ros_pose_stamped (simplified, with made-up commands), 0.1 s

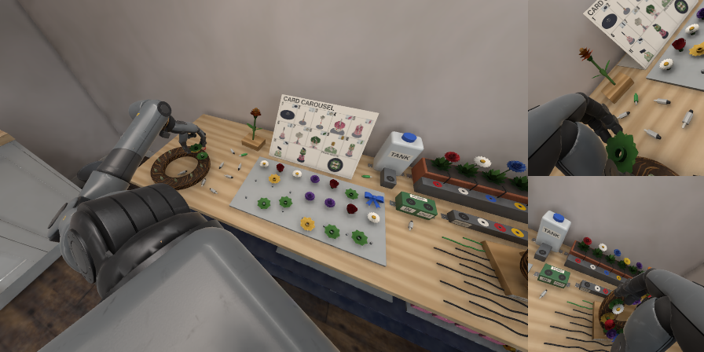R 520 -311 420, 0 0 -100, 100 0 0, 96, tips 17 -13 122, 29 106 123, 6 107 125, -18 107 121. L 308 672 155, 1 0 -100, -100 0 -1, 50, tips 17 -13 124, 26 -79 125, 6 -79 124, -13 -41 62. Base. Head 45 50. Camera 104 55 649, 46 46 -77, 71 -71 0
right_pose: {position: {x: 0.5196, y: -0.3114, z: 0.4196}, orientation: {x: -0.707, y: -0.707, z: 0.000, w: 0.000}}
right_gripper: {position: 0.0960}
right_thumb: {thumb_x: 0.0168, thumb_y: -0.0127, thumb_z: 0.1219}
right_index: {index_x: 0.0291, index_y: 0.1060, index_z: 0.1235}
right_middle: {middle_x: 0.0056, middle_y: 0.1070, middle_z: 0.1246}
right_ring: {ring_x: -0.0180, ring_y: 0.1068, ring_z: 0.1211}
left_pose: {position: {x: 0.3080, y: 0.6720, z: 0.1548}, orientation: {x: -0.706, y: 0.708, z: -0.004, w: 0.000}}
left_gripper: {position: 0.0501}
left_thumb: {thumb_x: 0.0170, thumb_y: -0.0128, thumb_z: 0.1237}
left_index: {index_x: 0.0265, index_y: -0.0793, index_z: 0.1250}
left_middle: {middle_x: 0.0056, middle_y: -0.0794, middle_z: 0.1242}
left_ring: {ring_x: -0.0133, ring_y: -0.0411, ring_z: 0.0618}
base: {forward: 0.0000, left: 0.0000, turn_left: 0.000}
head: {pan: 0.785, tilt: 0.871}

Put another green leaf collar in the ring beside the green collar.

right_pose: {position: {x: 0.5198, y: -0.3115, z: 0.4194}, orientation: {x: -0.707, y: -0.707, z: 0.000, w: 0.000}}
left_pose: {position: {x: 0.3032, y: 0.6867, z: 0.1186}, orientation: {x: -0.717, y: 0.697, z: -0.001, w: 0.002}}
left_gripper: {position: 0.0352}
left_thumb: {thumb_x: 0.0167, thumb_y: -0.0164, thumb_z: 0.1234}
left_index: {index_x: 0.0265, index_y: -0.0767, index_z: 0.1248}
left_middle: {middle_x: 0.0056, middle_y: -0.0787, middle_z: 0.1240}
left_ring: {ring_x: -0.0132, ring_y: -0.0412, ring_z: 0.0618}
head: {pan: 0.784, tilt: 0.871}
